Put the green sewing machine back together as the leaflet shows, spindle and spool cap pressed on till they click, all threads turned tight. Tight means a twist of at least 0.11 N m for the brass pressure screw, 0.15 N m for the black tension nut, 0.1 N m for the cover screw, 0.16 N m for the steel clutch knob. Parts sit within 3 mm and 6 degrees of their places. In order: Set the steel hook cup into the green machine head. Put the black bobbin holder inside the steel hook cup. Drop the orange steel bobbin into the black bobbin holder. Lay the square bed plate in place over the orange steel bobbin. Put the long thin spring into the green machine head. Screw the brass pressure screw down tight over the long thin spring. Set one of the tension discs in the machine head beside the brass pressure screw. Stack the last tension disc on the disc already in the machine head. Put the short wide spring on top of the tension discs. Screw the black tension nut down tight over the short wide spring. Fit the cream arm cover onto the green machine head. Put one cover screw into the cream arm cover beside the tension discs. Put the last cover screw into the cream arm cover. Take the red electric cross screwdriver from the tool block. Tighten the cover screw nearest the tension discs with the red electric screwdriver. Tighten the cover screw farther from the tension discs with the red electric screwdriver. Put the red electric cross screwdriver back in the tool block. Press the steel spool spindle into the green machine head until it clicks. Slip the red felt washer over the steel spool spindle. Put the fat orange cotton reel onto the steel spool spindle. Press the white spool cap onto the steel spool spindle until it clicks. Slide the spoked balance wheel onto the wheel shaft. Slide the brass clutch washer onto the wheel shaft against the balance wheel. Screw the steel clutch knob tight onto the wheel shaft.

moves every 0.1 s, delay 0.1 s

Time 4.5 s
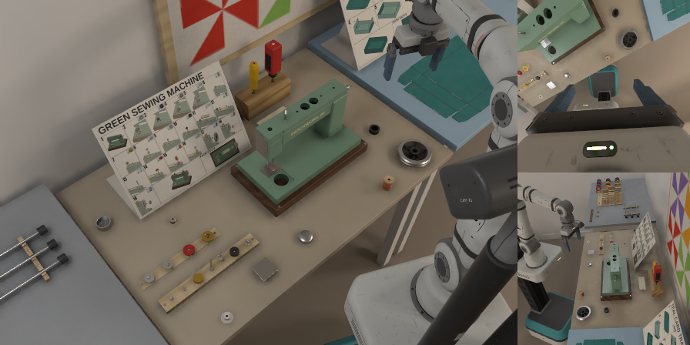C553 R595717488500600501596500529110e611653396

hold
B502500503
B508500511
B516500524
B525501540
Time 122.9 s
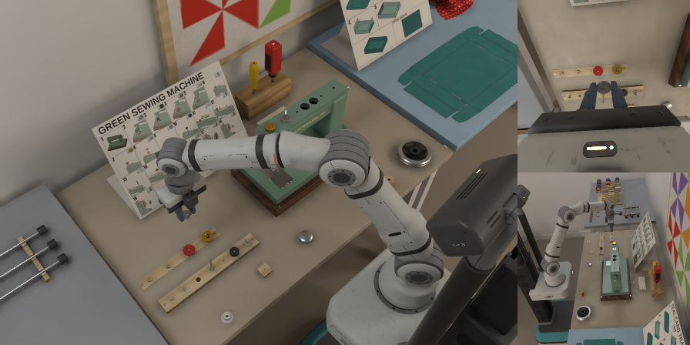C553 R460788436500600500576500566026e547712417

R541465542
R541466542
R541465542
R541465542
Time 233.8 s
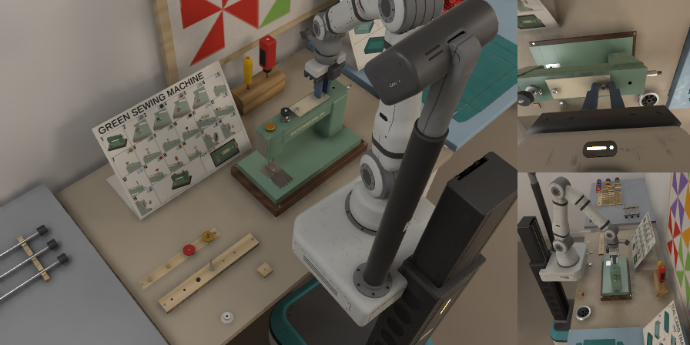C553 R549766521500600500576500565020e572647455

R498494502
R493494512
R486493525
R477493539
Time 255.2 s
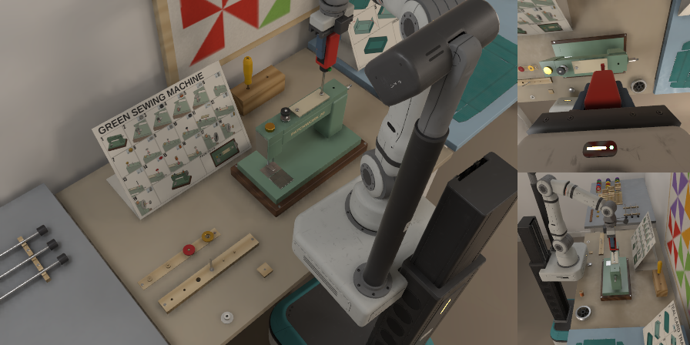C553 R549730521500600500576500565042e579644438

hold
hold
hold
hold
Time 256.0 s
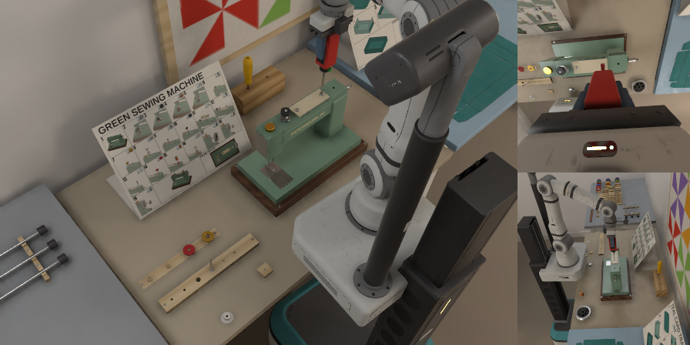C553 R549730521500600500576500565042e579644438

R500505501
hold
hold
hold
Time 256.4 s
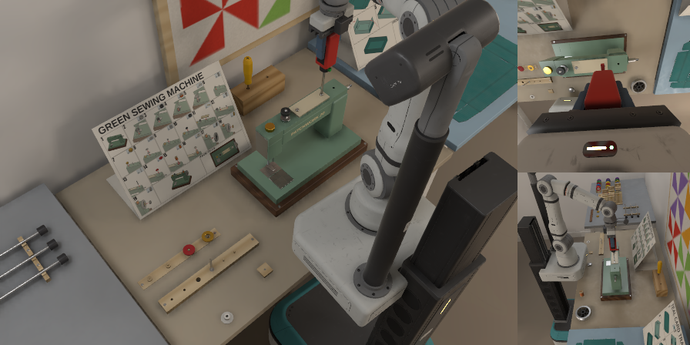C553 R549730521500600500575500566042e579644438

hold
hold
hold
R499504500
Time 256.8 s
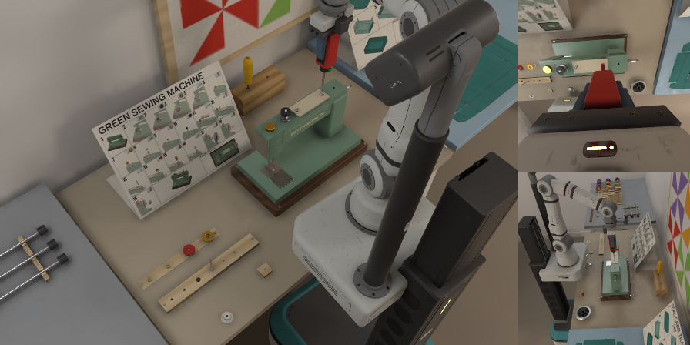C553 R549730521500600500574500567042e579644438

hold
R499505500
hold
hold
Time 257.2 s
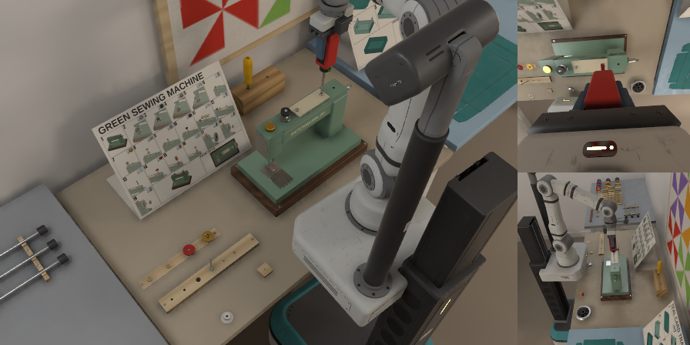C553 R549730521500600500574500567042e579644438

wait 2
R500503501500500500500
R500501501500498500500
R500494501
R500487500
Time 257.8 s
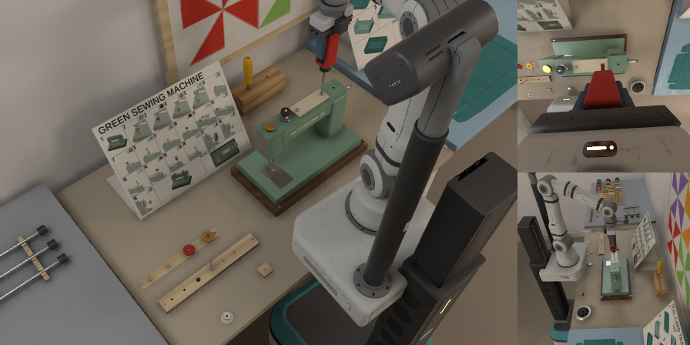C553 R549730521500600499573500568042e579644438

R499482501
R499485502
R496491508
R492496515
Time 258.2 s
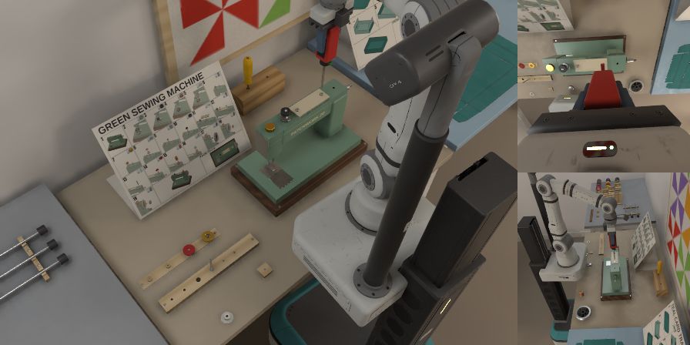C553 R548724522500600500573500568042e579644437

R484505527
R478515538
R474524546500501500500
R473529548
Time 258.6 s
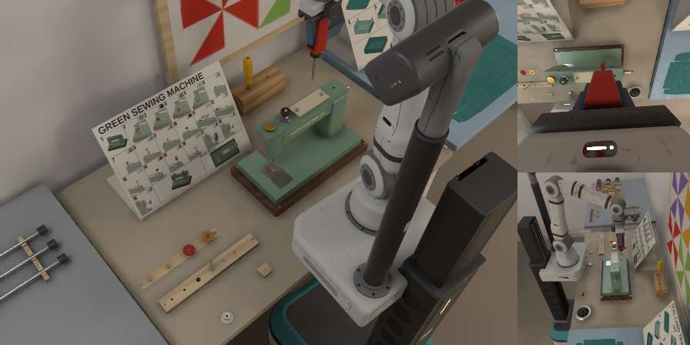C553 R541728534500600499573500568042e575645448

R473531547501501501500
R473533546
R473534546
R473534546501501500500
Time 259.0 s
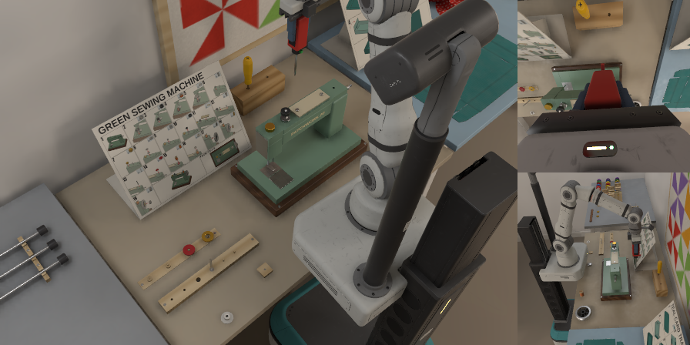C553 R530741553500600500574500567042e565651469

R474534546
R474534546
R474534545
R474534544500501500500
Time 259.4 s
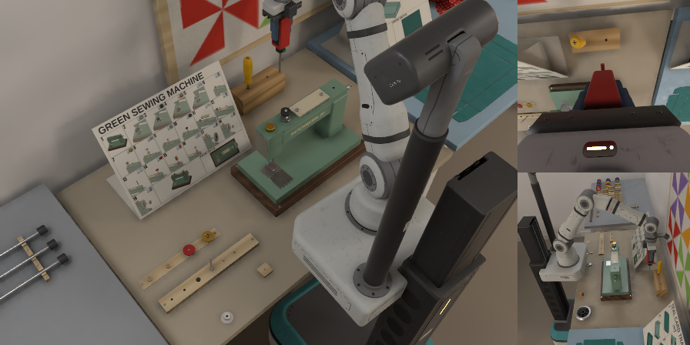C553 R520755572500600500575500566042e556664489

R479530537
R484523528
R491513517
R495507510
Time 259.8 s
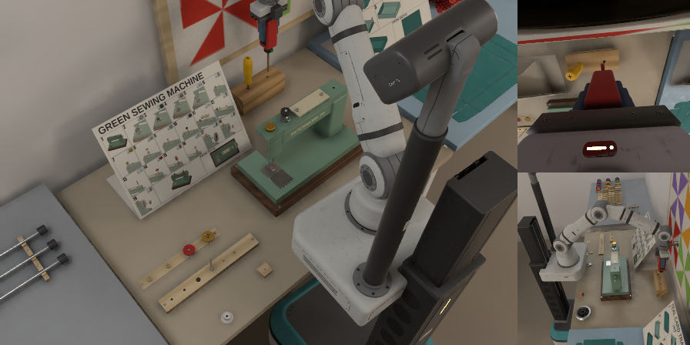C553 R511767585501600499575500566042e548679504

R498502505
hold
hold
hold
hold
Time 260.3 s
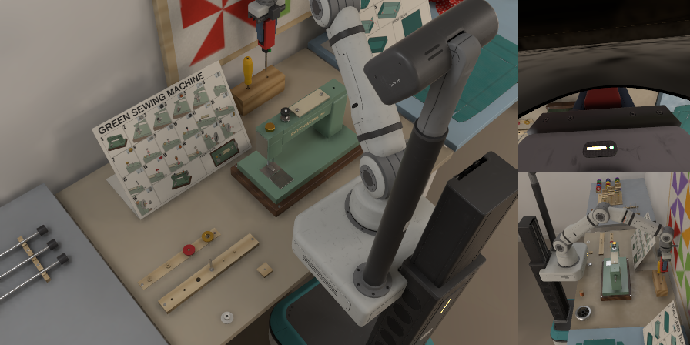C553 R511768587500600500575500566042e547682507

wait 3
R500499499
R501501498
R502502498
R503503498
R502503497
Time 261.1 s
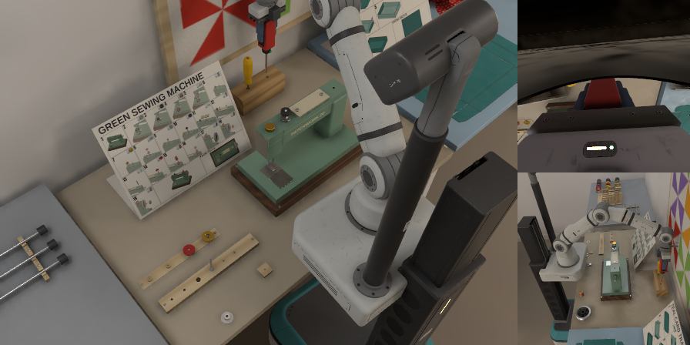C553 R511769587500600500575500566042e547682506

R501504498
R500505499
R501505500
R501505499
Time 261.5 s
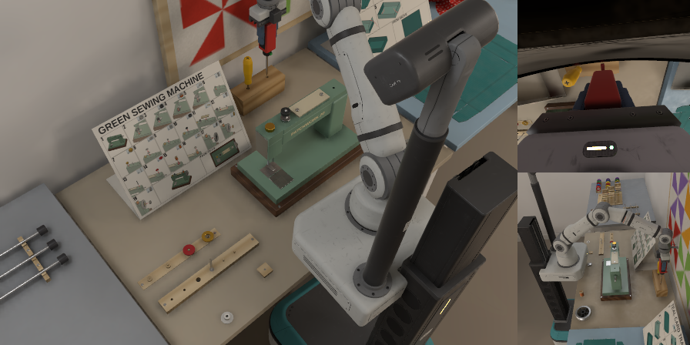C553 R511771586500600500575500566042e547682506

R500503499
R500503499
R500502500
R501502500
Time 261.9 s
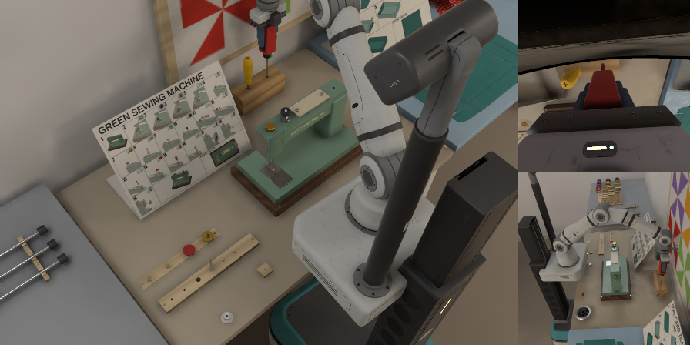C553 R511773586500600500575500566042e547682507

R500502500
R500502500
hold
hold
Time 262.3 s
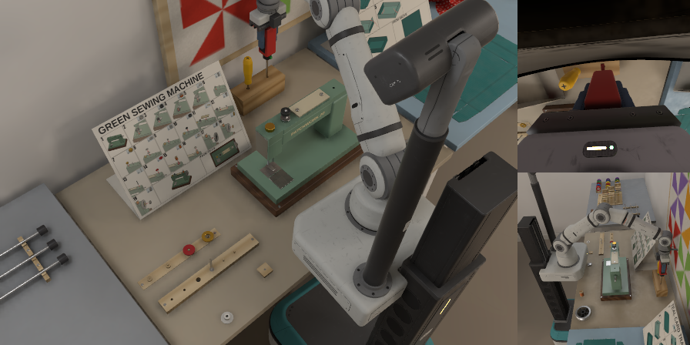C553 R511775586500600500575500566042e547683507

R500499499
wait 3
R501498500
hold
hold
